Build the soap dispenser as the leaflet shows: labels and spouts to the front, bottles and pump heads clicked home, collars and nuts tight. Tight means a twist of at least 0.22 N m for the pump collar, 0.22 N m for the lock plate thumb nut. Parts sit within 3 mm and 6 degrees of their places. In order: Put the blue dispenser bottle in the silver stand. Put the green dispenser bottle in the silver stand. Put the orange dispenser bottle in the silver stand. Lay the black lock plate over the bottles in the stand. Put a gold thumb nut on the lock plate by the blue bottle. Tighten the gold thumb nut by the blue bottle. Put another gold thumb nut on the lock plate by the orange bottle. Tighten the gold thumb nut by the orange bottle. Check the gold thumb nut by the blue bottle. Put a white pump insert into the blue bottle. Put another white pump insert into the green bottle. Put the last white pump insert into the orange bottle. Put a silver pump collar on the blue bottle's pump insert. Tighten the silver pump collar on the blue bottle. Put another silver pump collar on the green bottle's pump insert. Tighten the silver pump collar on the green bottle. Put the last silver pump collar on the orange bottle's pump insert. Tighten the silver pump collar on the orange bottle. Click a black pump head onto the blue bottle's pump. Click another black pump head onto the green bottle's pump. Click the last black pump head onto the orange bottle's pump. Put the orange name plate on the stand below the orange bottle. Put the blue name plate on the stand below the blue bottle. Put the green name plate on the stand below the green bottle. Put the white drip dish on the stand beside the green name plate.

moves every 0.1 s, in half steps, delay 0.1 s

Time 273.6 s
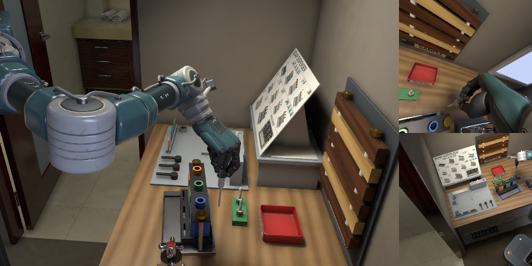C528 R517623434499600500586500449005t515536624i524556625m506557625r490543556l478542551e458565372

hold
hold
hold
R497498499
hold
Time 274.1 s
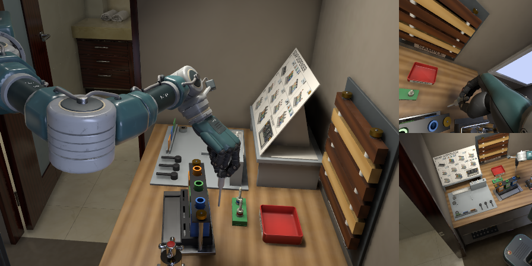C528 R517623433499600500586500449005t515536624i524556625m506557625r490543556l478542551e458565372

hold
hold
B501502500
B505509500
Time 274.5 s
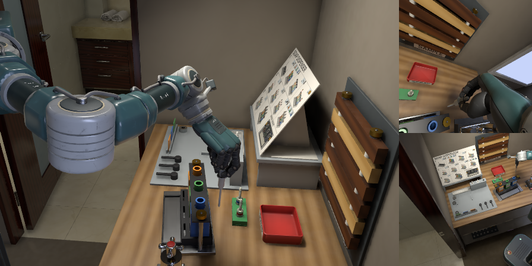C528 R517623433499600500586500449005t515536624i524556625m506557625r490543556l478542551e458565372

B510518500
B516528501
B521537501
B525544501
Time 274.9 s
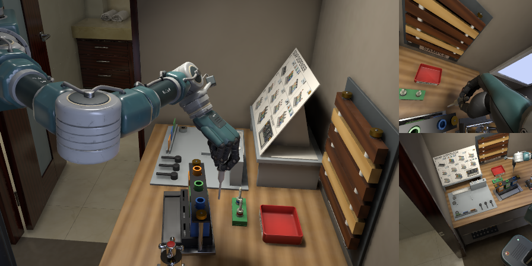C528 R518623446499600500586500449005t515536624i524556625m506557625r490543556l478542551e459565385

B528550501
B530554501
B532557501
B533558501
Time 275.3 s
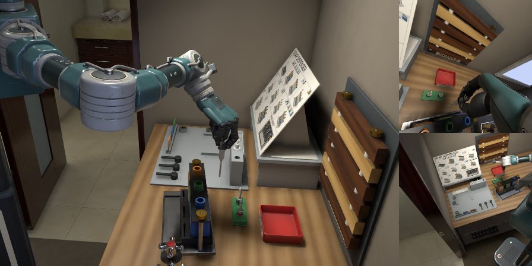C528 R520623469499600500586500450005t515536624i524556625m506557625r490543556l478542551e460565404

B533557501
B532556501
B530553501
R496498500 B527548501
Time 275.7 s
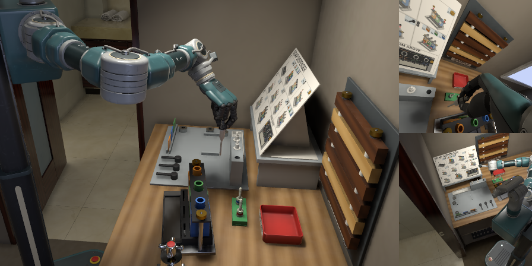C528 R522623499499600500587500450005t515536624i524556625m506557625r490543556l478542551e462565433

B523541501
B519534500
B515526500
B510517500
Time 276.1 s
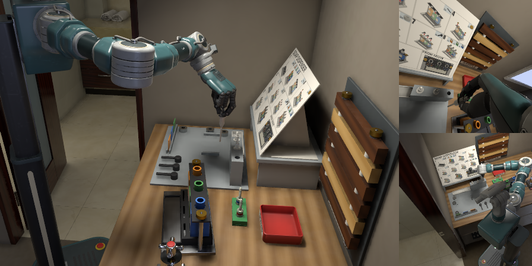C528 R523623519499600499587500450005t515536624i524556625m506557625r490543556l478542551e463565454

B504508500
hold
hold
hold
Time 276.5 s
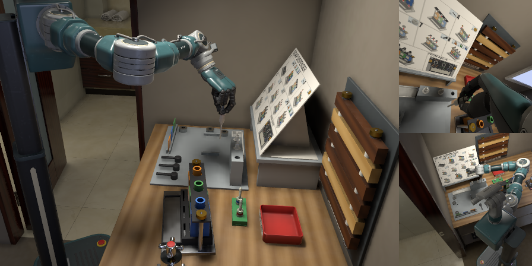C528 R523623521499600500587501450005t515536624i524556625m506557625r490543556l478542551e463565459

hold
hold
hold
hold
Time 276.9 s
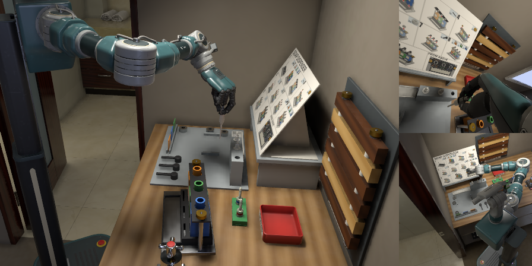C528 R523623522499600500587500450005t515536624i524556625m506557625r490543556l478542551e464565460

hold
R492492478
R487486454
R478480425500498500500
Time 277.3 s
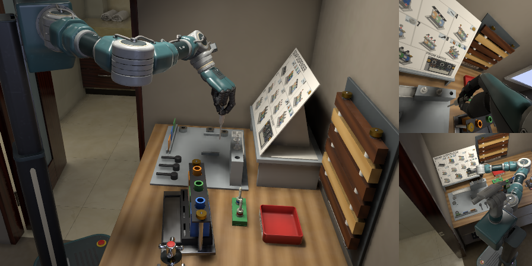C528 R522622517499600499587500450005t515536624i524556625m506557625r490543556l478542551e460564456

R475478405
R472478393500498500500
R472482391500496500500
R472486391
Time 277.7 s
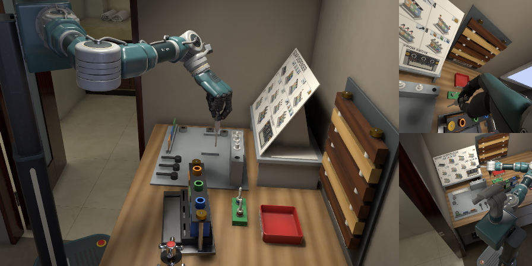C528 R518618498499600500587501451005t515536624i524556625m506557625r490543556l478542551e446563446

R472490391500498500500
R471496389499498498500e399496465
R473500388499498498500e402500473
R473504388500498500500
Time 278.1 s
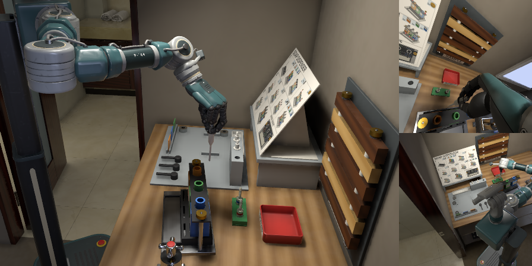C528 R511616470500600500588500453005t515536624i524556625m506557625r490543556l478542551e419561435

R472510391500498500500t500513495
R474516398
R477520412499498498500
R484526440
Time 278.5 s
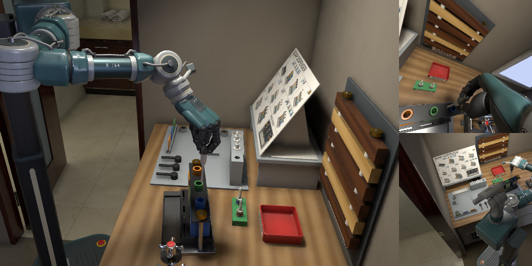C528 R507619450499600500589501454005t515536624i524556625m506557625r490543556l478542551e407559434

R490528467e489508500
R498518488
hold
hold
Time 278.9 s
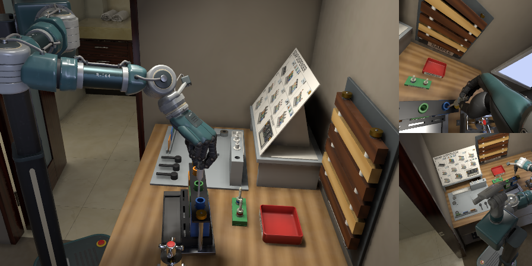C528 R505624443500600500589500455005t514536624i524556625m506557625r490543556l478542551e402560434

hold
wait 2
R502500506
hold
hold
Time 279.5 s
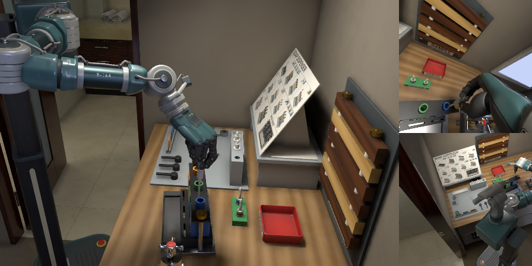C528 R505624444500600500589500455005t514536624i524556625m506557625r490543556l478542551e403560434

hold
R499520503494500496500
R497542503488500490500
R497560503
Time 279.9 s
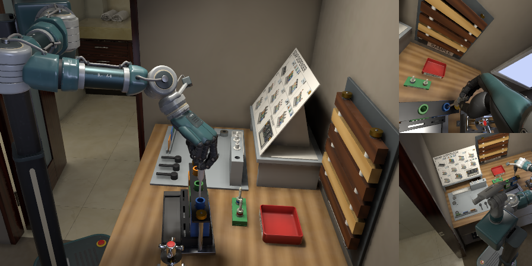C528 R506626444501600498589498455005t514536624i524556625m506557625r490543556l478542551e403560434

R498568505
R499562503
R499550503
R499538503
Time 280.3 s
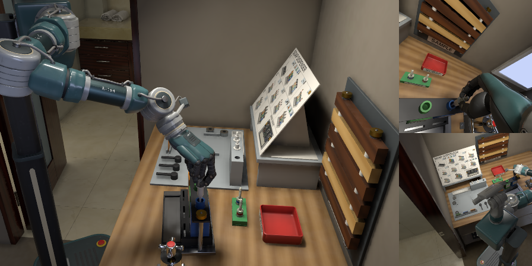C528 R505640444504600495589494455005t514536624i524556625m506557625r490543556l478542551e407561434

R499532503
R498534501
R499534503e511512502
R499520503
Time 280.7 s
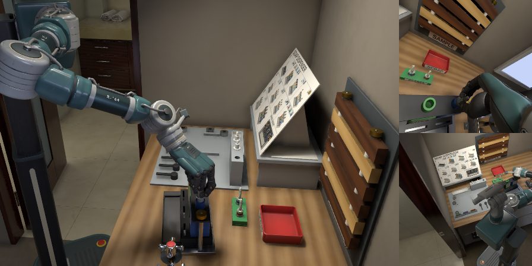C528 R505647444504600495589494455005t514536624i524556625m506557625r490543556l478542551e410562434

hold
R496502501t502513496
hold
Rt502510497i499494498m500495498
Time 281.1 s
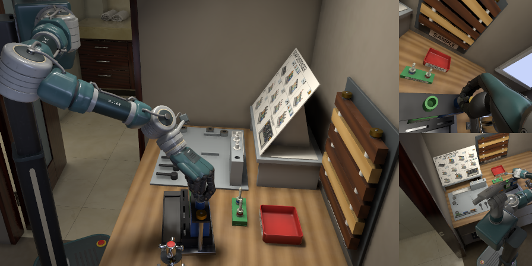C528 R505650444505600495589493455005t514536624i524556625m506557625r490543556l478542551e410564434

Rt500503499i500498499m500498499
Rt500499500i500501500m500501500
Rt500499500i500501500m500501500
Rt500498500i499502500m500502500
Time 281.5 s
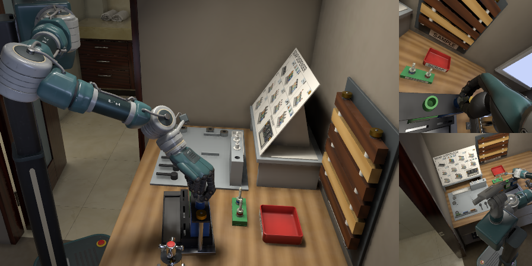C528 R505650444505600495589494455008t514535624i524557625m506558625r490543556l478542551e410564434

Rt500498500i500502500m500503500
R499498503t500494500i500507500m500507500r500499501l500499501
Rt500492500i500509500m500508500r500499502l501497503
Rt500494500i500507500r500498506l500499504
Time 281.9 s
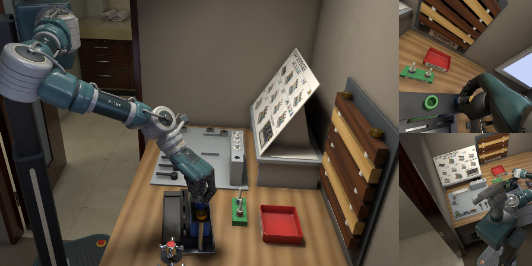C528 R505650444504600495589494455014t514532624i524560625m506561625r490543556l478542551e410564434

Rr500499504l501499503
Rr500497504l501500506
Rt501500501r500498503l501499504
R498496501t501498501i500502500m500502500r500499503l500500504
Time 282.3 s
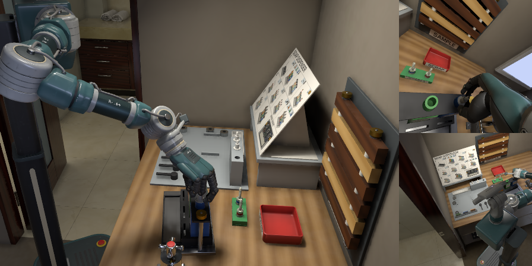C528 R505650444504600495589494455026t514526624i524567625m506567625r490540561l479539555e410564434

R499478503l500500502
R499458503r500500502
R501442508r500500502
R505438518r500501501
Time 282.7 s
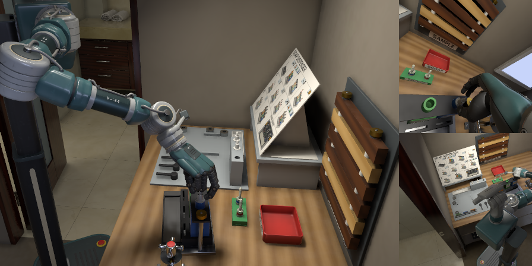C528 R505646444504600495589494455029t515525625i524569625m506569625r490539564l479539559e409563434

R513454540500502500500r500501501
R524474564
R537486591503504501500
R543492608503504503500
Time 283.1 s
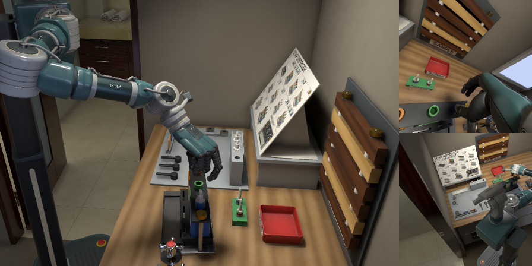C528 R509636454504600495589494454030t515525625i524569625m506569625r490540566l479539560e415562434

R546498617501504504500
R544502616501506502500
R543506614503506501500
R541510615503504501500
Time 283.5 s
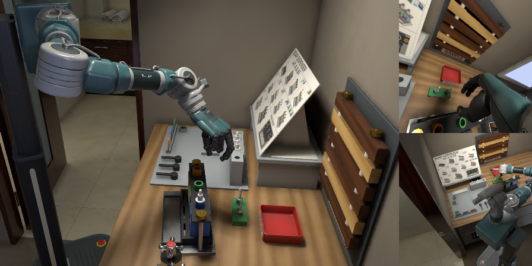C528 R518635475503600496587496451030t515525625i524569625m506569625r490540566l479539560e432563439

R541514615503504503500
R541516613503504503500e603502568
R542518610503504501500e596500579
R541520608502506499500e587504583
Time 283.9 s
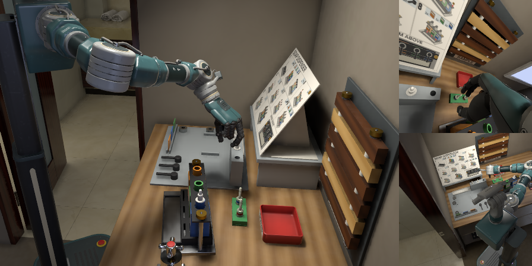C528 R528639500500600498585499448030t515525625i524569625m506569625r490540566l479539560e455564452

R535528602501506502500e578510586
R530530591501504502500
R522532562
R510532533502500499500
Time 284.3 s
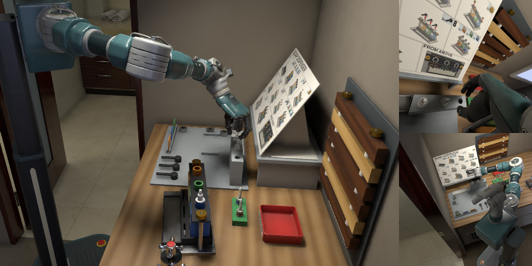C528 R536644522499600499583500445030t515525625i524569625m506569625r490540566l479539560e472566470

R502518510
R497504503
hold
hold
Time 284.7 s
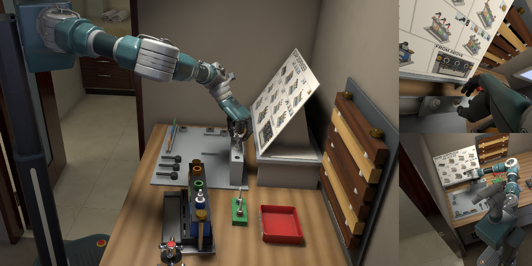C528 R538649526499600500583500444030t515525625i524569625m506569625r490540566l479539560e475568475

hold
hold
R496498500
hold
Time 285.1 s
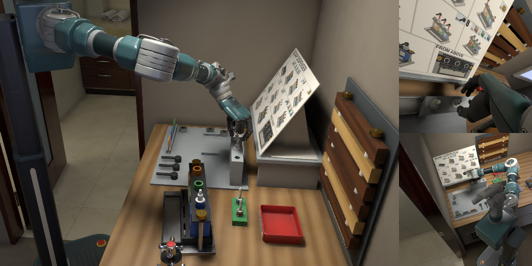C528 R538649526499600500583500445030t515525625i524569625m506569625r490540566l479539560e475568475

hold
hold
R497518499
R499536496t500504500i500497500m500497500
R499540496t500507500i500495500m500495500
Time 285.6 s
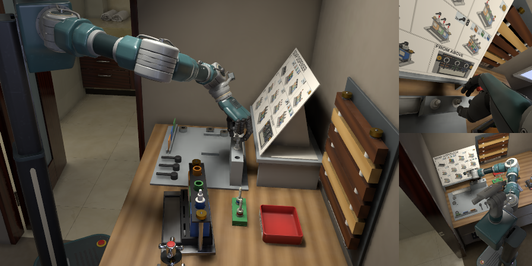C528 R538652526499600500583500445029t515525625i524569625m506569625r490540566l479539560e475570475

R497534499i500495500m500495500
R496520501t500506500i500495500m500495500
Rt500505500i500495500m500495500
Rt500505500i500495500m500495500
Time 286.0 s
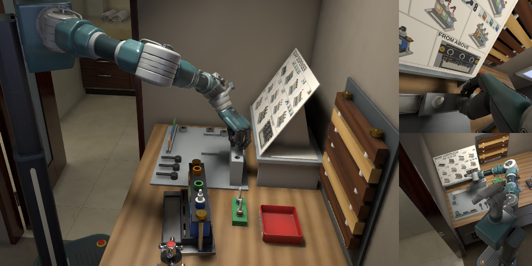C528 R538658525499600500583500445017t515532625i524564625m506564625r490540566l479539560e476572476

Rt500506500i500495500m500495500
R498498501500502500500t500506500i500495500m500495500
Rt500501499i500499500m500495500
Rm500497500
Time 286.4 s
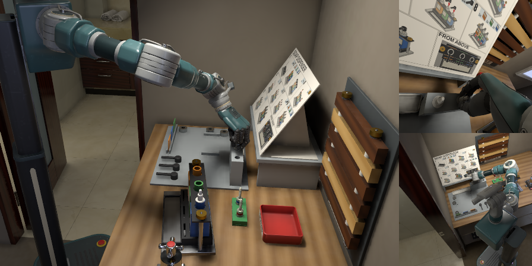C528 R538658526499600500583501444007t515535626i524558626m506557626r490540566l479539560e476572476

Rt501511497i499496499m500498499l500500499
Rt501517496i499493498m500497498r500500497l500500497
Rt501516496l501500497
R498496501t502516495i498493497m500495497r500500497
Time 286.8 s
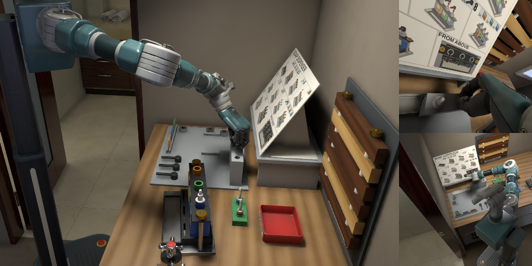C528 R538658526499600500583501444006t515537625i524558626m506557626r490540565l478539559e476572477

R498480501i498492497m499493496r500500497l501501498
R498458501l501500498
R498432501t502516494r500500497l500500498e494472485
R496416501i498491497r500500497l500500498e494464485
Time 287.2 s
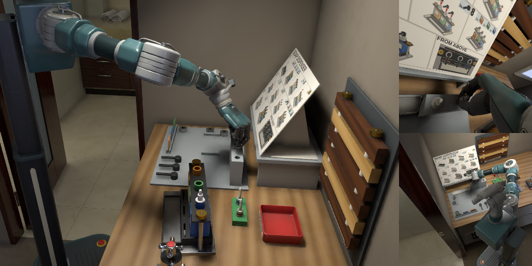C528 R538654526499600500583501444004t514538625i524558626m506556625r490540561l479540555e475571475

R496408501l500500498
R495412498500498500500i497490496r500501497l500501498
R488424485500494500500t502516495l500501498
R479438467500490500500
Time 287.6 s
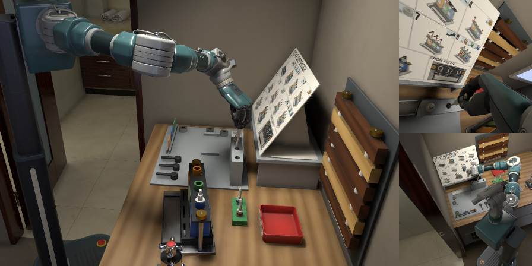C528 R538633525500600500583500445004t515539625i524559626m505556625r490540558l479540553e472563469

R464450439500482500500
R450460412500474500500i498489496r499501499l500501499
R441466396500470500500
R438470393500468500500
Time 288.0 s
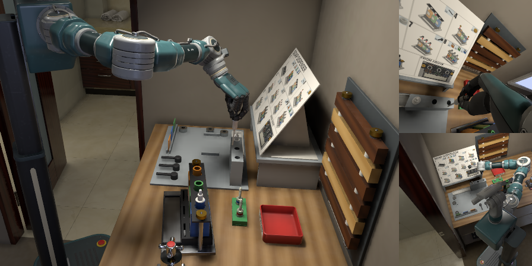C528 R532624513500600500590500455004t514539625i524559626m505556625r490541557l478541551e460562456

R438476393500468500500r500502499
R438482393500468500500
R438490393498468501500e362520452
R441494394498468501500
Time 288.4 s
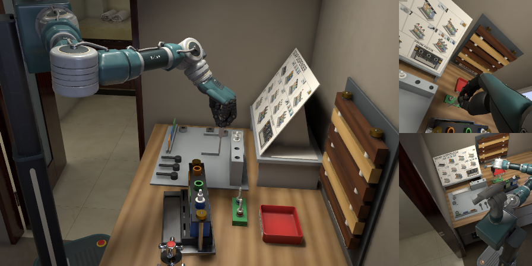C528 R519619489499600500598501478004t514539625i524559626m505556625r490543556l478542551e432564439

R444504402500470500500
R449512410500472500500
R463522437500480500500e435508497
R480528463500488500500
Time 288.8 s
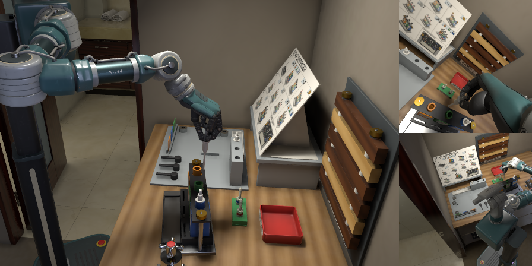C528 R506620465499600500600501502004t514539625i524559626m505556625r490543556l478542551e403567434

R492522486
hold
hold
hold
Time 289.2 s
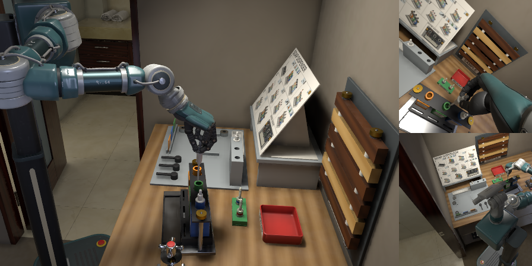C528 R504624462499600500600501506004t514539625i524559626m505556625r490543556l478542551e401568434

hold
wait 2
R501500504
Ri498488496m501495498
hold
